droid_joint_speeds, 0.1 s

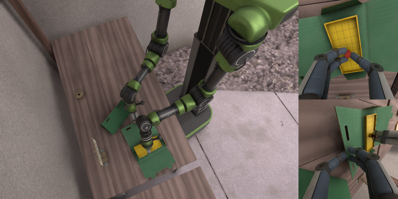R joints -25 8 84 -1 -89 -51, 503 53 897, 19 63 -75, 15 74 66, 0, tips 0 -9 145, 12 8 147, -12 8 146. L joints -9 6 87 -39 -82 -103, 528 221 891, 0 0 -100, 40 92 0, 5, tips 0 13 145, 12 -12 146, -12 -7 146. Torso joints 763. Base. Camera 639 476 2194, -20 -35 -91, -82 57 -3

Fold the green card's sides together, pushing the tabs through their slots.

[0.00, 0.00, 0.00, 0.00, 0.00, 0.00, 1.00, 0.000, 0.000, 0.000, 0.000, 0.000, 0.000, 0.000, 0.000, 0.000, 0.02, 0.00, -0.01, 0.00, 0.02, -0.01, 1.00, 0.000, 0.000, 0.000, 0.000, 0.000, 0.000, 0.000, 0.000, 0.000, 0.000, 0.000, 0.000, 0.00]
